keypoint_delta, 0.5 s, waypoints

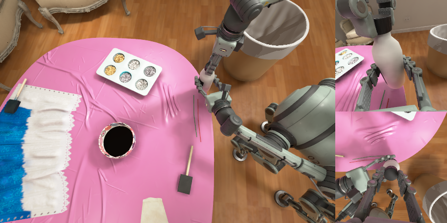R 137 526 362, -12 99 2, 31 2 95, 35. L 133 631 372, -23 31 92, 97 -1 25, 54. Camera 732, -4 94 34, 100 4 0

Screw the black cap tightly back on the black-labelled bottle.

R486506501531502507524500486 L501500500490500497508500502
